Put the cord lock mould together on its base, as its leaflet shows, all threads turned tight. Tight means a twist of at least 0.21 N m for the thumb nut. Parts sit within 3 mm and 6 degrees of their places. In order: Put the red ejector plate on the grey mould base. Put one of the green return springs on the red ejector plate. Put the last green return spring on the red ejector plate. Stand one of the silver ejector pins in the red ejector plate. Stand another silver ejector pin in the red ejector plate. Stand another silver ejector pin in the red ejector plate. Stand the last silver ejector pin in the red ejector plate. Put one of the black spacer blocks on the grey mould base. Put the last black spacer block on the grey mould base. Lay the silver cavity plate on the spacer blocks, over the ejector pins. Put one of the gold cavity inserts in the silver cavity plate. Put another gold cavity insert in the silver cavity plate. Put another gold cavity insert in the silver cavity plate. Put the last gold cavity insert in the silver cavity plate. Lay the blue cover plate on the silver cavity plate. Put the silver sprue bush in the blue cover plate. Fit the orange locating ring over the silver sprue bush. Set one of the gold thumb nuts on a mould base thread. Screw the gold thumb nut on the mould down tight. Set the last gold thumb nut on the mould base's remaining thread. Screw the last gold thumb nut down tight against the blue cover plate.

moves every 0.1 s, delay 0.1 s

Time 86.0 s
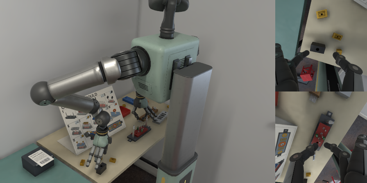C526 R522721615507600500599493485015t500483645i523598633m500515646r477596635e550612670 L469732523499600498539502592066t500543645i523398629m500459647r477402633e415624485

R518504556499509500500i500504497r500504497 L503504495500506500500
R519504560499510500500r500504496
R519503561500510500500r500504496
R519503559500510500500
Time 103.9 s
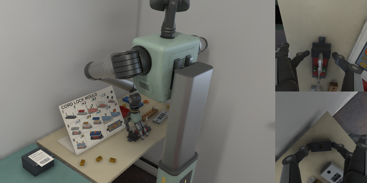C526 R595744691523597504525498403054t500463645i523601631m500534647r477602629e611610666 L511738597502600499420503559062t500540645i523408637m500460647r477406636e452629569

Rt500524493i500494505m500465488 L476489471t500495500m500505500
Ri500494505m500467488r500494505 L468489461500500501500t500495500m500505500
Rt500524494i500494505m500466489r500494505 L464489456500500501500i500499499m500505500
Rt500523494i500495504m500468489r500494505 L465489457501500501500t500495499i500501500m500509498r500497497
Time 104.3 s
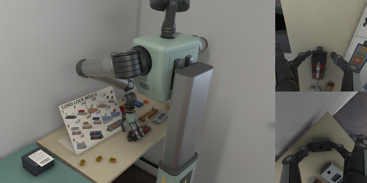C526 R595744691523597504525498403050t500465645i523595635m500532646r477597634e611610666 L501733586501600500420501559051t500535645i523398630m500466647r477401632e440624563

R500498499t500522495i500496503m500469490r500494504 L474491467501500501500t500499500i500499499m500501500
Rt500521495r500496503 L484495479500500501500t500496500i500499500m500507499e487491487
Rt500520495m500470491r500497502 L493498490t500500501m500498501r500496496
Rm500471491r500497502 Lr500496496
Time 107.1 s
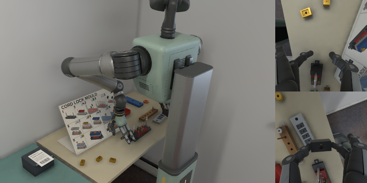C526 R562722641518597514565499424050t500465645i523578645m500533646r477582644e595611671 L488729572500600501420499559044t500532645i523399630m500470647r477400632e428619552

R449481468500489500500e417504505 Lr500496497
R448482469500489500500e404487499
R454484474501490499500e407477491
R463488479501492499500e429480486 Lr500499499
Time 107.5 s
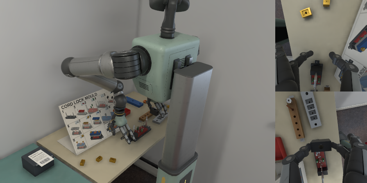C526 R540715629516597517576499436050t500465645i523578645m500533646r477582644e556608672 L488729572500600501420499559044t500532645i523399630m500470647r477398629e428619552

R477497485500494499500e457489487
R489505492e477496491
R496508497e490501495
R499507498e497503498
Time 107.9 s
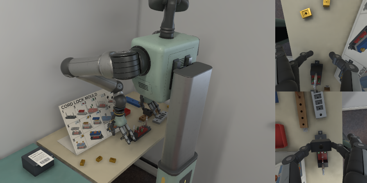C526 R533715626516597518580499440050t500465645i523578645m500533646r477582644e543605669 L488729571500600501420499559044t500532645i523399630m500470647r477398629e428619552

Re500503499
R500500499
hold
hold
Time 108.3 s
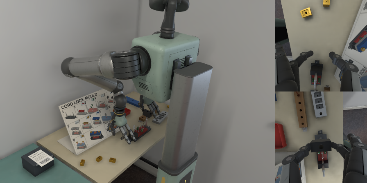C526 R533717626516597518580498440050t500465645i523578645m500533646r477582644e543606668 L488729572500600501420499559044t500532645i523399630m500470647r477398629e428619552

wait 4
R500500499
hold
hold
hold
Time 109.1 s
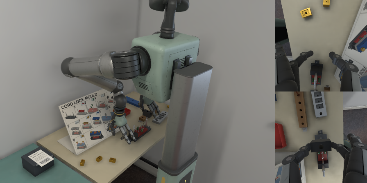C526 R533717626516597518580498440050t500465645i523578645m500533646r477582644e543607668 L488729572500600501420499559044t500532645i523399630m500470647r477398629e428619552

R501503499500499500500
R501508500
R500513499
R500516498
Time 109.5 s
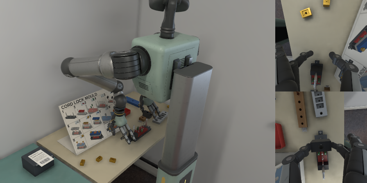C526 R533720626515597518580498440050t500465645i523578645m500533646r477582644e543608668 L488729572500600501420499559044t500532645i523399630m500470647r477398629e428619552

R500519499
R501522499
R501522499
R501522498e511522498
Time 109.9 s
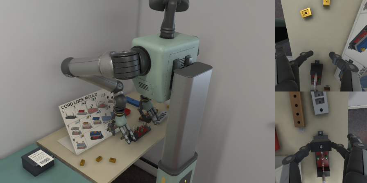C526 R533729626516597518580498440050t500465645i523578645m500533646r477582644e543614667 L488729572500600501420499559044t500532645i523399630m500470647r477398629e428619552

R501523498e516526498
R501522499e515524497
R501516499e509516497
R501511499
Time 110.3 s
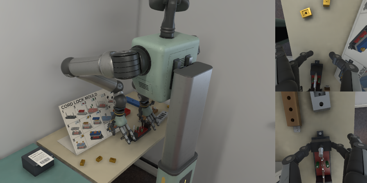C526 R533740626516597518580498440050t500465645i523578645m500533646r477582644e549626665 L488729572500600501420499559044t500532645i523399630m500470647r477398629e428619552

R500505498
hold
R500500499
hold
R501500499t500514497m500478494 L501500498
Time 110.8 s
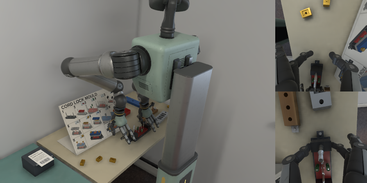C526 R533741626516597518580498440050t500465645i523578645m500533646r477582644e549627664 L488729572500600501420499559044t500532645i523399630m500470647r477398629e428619552

Rt500505499m500492499 L500502491500497500500
R501499499t500499500m500500501 L498505481500494500500
Rm500501500 L496510466500489499500
R500499499500500500500 L495514454500485498500e483522451
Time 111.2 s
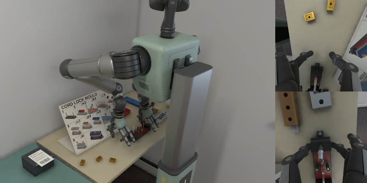C526 R533741626515597518580498440053t500463645i523578645m500534647r477582644e549627664 L487731566500600501416500554044t500532645i523399630m500470647r477398629e427621549

Rt500499500m500501500 L495516448500483498500e484530434
Rt500497500m500502500 L495516447499483499500e487527429
Rt500494500i500508496m500506500r500507496 L495512459499487500500e494518442
Ri500514493m500505500r500511493 L498507476500492500500e498511459
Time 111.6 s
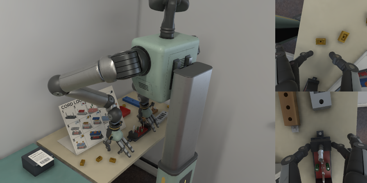C526 R532741626516597518580498440057t500462645i523578645m500536647r477582644e549627665 L484738545502600499405502532044t500532645i523399630m500470647r477398629e420632524

R501495500t500497500i500514492r500515490 L499504489e499505477
R502489502t500499500i500513491r500514490 L500501497500499500500
R504488505499500501500t500499500i500512491m500502500
R508491509498499501500r500506495
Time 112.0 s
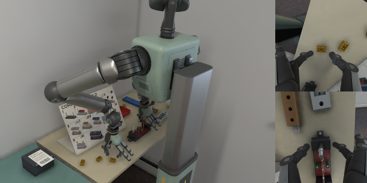C526 R533738626515597518580498440064t500458645i523594636m500540647r477598633e549625665 L483740540502600500404502527044t500532645i523399630m500470647r477398629e419634513

R515496518497499502500i500506495r500503497e539492514
R522500528496498503500e559491516
R529502536494498503500r500502498e575487514
R532502542493497504500i500501499r500504497e580483507
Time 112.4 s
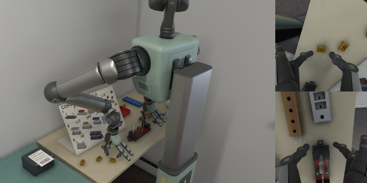C526 R540737636512598513582498442066t500458645i523602630m500541647r477600632e566621670 L483740540502600500404502527044t500532645i523399630m500470647r477398629e419635513

R534503545494497505500
R534503545494497505500r500502498
R530502541494497505500
R527501537495497504500
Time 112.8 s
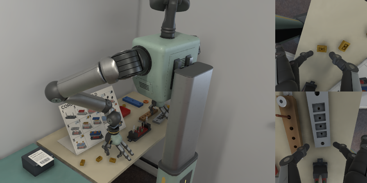C526 R555739655505600504584498446066t500458645i523602629m500541647r477603629e597613671 L483739541502600500404502527044t500532645i523399630m500470647r477398629e419635513

R519500525497498503500
R510500513498499502500
R505500506
R503499503e504502498
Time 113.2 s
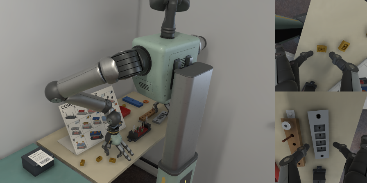C526 R563739664501600499586499448066t500458645i523602629m500541647r477602629e609609667 L483740541502600500404502527044t500532645i523399630m500470647r477398629e419635513

hold
R502499499500500500500
hold
hold
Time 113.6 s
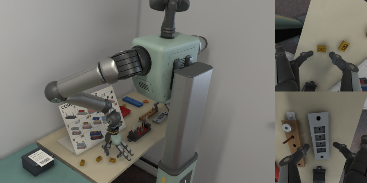C526 R563739665501600499586499448066t500458645i523602629m500541647r477602629e610609667 L483740541502600500404502527044t500532645i523399630m500470647r477398629e419635513

hold
R499508499
R499517499t500502500m500498500
R500519498t500505500m500495500
R500515499t500509500m500491500
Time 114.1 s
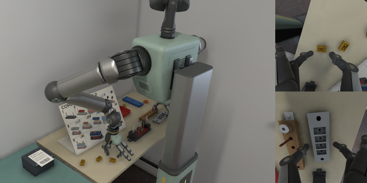C526 R563744665501600499586499448065t500458645i523602629m500541647r477602629e607612667 L483740541502600500404502527044t500532645i523399630m500470647r477398629e419635513

R501508499t500506500m500494500
Rt500507499i500499501m500489498r500498501
Rt500516497i500496503m500476494r500494505
Rt500526493i500494505m500463487r500494505
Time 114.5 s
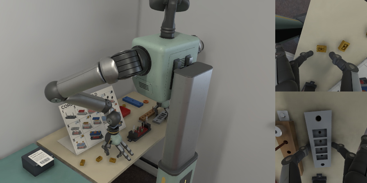C526 R563747665501600499586499448052t500463645i523602630m500533646r477601630e606613668 L483740541502600500404502527044t500532645i523399630m500470647r477398629e419635513

Rt500528492i500494505m500463486r500494505
Rt500530491i500494505m500461485r500494505
R500498498i500493505r500493505
R500490498i500493504r500493504
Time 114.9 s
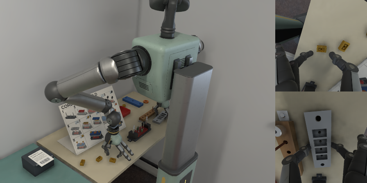C526 R563748665501600499586499448049t500465645i523595635m500532646r477594636e606613668 L483740541502600500404502527044t500532645i523399630m500470647r477398629e419635513

R500482496i500493504r500493504
R498478487500501500500t500527492i500493504r500493504
R496475476i500494503m500461485r500493504
R494474462500501500500t500526492i500494503m500462485r500493504
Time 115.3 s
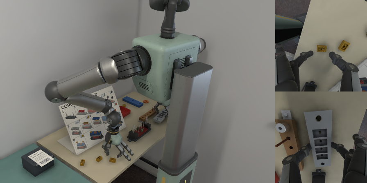C526 R563742663501600499585499448049t500466645i523587640m500533646r477587641e609611667 L483740541502600499404502527044t500532645i523399630m500470647r477398629e419635513

R492475451500502500500i500495503r500494503
R489475445500502500500
R484474444500502500500i500497502m500463486r500497501e481505506
R476473448500502500500i500496502e463508510
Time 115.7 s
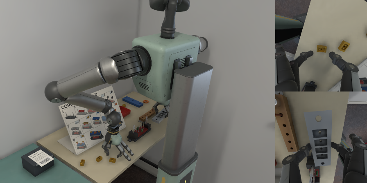C526 R558730640501600499584499445049t500466645i523581643m500533646r477579645e608610667 L483740541502600500404502527044t500532645i523399630m500470647r477398629e419635513

R468472453500502500500
R459473460500502499500
R454474465500502499500
R453476471500503500500
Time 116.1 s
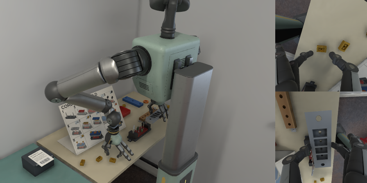C526 R542719622501600499582499443049t500466645i523578645m500533646r477578645e582615673 L483740541502600500404502527044t500532645i523399630m500470647r477398629e419635513

R456481475e433500496
R465496480e447503492
R476510485500501499500
R487515492
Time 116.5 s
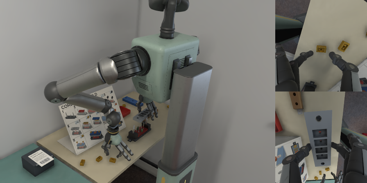C526 R526714613501600499581499441049t500466645i523578645m500533646r477578645e562616671 L483740541502600500404502527044t500532645i523399630m500470647r477398629e419635513

R497514497
R501510499
R501505500
R501501500
